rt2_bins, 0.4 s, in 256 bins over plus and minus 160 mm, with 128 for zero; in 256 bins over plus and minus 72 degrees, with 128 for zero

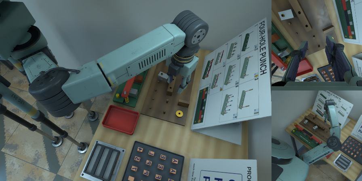R 781 -7 155, 1 0 -100, 83 -56 1, 45. Base. Camera 729 -376 687, -15 50 -85, 98 18 -7

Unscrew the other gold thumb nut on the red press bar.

0 94 192 128 128 128 68 160 128 128 128
